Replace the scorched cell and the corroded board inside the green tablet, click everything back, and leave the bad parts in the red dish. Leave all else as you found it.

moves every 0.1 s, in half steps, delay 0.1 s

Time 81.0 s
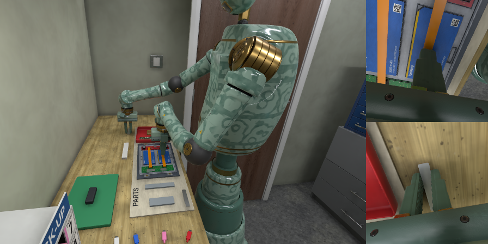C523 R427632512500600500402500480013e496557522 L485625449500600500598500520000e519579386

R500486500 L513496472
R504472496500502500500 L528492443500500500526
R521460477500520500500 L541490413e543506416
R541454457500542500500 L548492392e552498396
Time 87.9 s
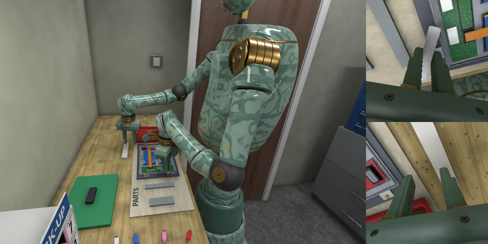C523 R438626470500600500400500497036e501565509 L490622416500600500526500596013e537579359

R478504503500472502500 L454502562500430500500
R494502500 L468502545500450502500
L483504523500472502500
L494506508
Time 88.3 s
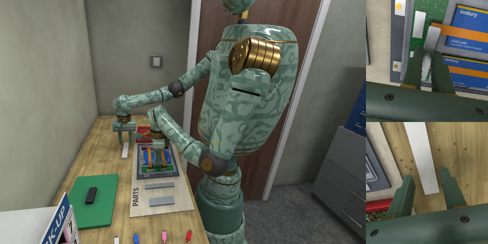C523 R434627471500600500402500479036e497560506 L481623428500600500482500598013e532583377

L500504500
hold
hold
hold
R500498500 L502512500
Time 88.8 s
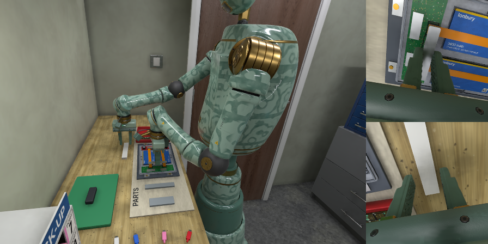C523 R434627471500600500402500479036e497560506 L481624428499600500480500598013e531583378

L502524500
L500524500
L500516500
L500514500
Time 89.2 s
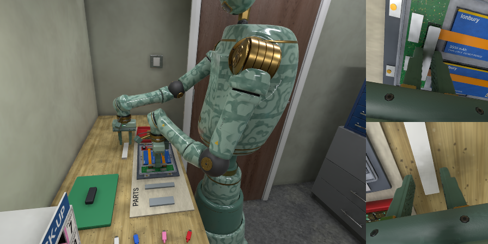C523 R434627471500600500402500479036e497560506 L481628428499600499480500598013e531583377

L500512500
L500510500
hold
hold
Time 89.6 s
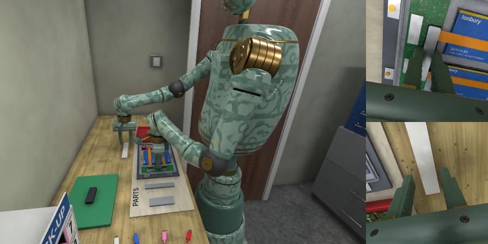C523 R434627471500600500402499479036e497560506 L481629428499600500480500598013e531583377

hold
R505504470
R510508446
R508516454
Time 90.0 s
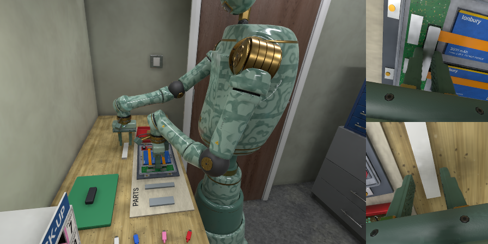C523 R435628467500600500402500479036e497560505 L481629428500600499480500598013e531583377

R501524484
R498520500 L500506500
R498510500500500500479 L500502500500500500510
L500500500500500500508
